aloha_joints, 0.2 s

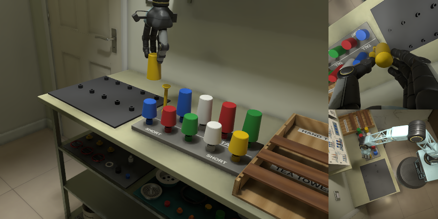R joints 18 33 0 95 4 52 -86, 726 -204 261, 2 5 -100, 41 91 5, 41, tips 0 -32 176, 30 28 177, 0 32 178, -30 26 177. Torso joints 609. Camera -3 -940 540, 65 61 -44, 70 -71 6
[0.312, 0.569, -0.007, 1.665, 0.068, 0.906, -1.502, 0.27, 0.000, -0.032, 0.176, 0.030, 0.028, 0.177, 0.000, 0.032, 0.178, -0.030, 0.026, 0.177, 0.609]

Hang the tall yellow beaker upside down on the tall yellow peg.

[0.353, 0.610, -0.009, 1.595, 0.065, 0.931, -1.541, 0.17, 0.000, -0.025, 0.174, 0.030, 0.026, 0.177, 0.000, 0.025, 0.177, -0.030, 0.025, 0.177, 0.609]
